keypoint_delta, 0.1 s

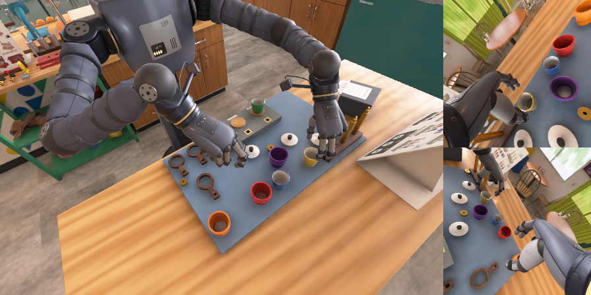R -37 395 289, 0 100 0, 93 0 -37, 64, tips 15 7 124, 24 86 125, 6 86 125, -10 40 66, -21 39 59. L 229 491 378, -1 100 0, -14 -1 99, 64, tips 15 -7 124, 24 -86 125, 6 -86 125, -10 -41 66, -22 -39 60. Base. Camera 589, -8 78 62, 99 10 0

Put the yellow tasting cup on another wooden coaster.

R500500500496500502504500499t500500500i500500500m500500500r500500499l500500500 L500509499503500495502499504i500500500m500500500r500500500l500500500 B500500500
